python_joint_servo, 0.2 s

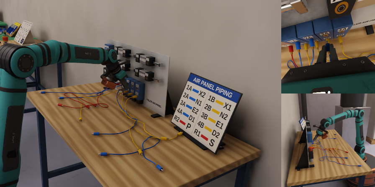R joints -35 8 94 -17 48 -150, 733 412 122, 54 12 -83, 22 -98 0, 12. Base. Camera 193 -1059 617, 38 87 -32, 92 -38 5
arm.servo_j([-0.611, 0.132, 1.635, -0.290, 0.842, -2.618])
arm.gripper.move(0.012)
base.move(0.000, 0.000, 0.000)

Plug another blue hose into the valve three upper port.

arm.servo_j([-0.607, 0.140, 1.618, -0.294, 0.838, -2.619])
arm.gripper.move(0.000)
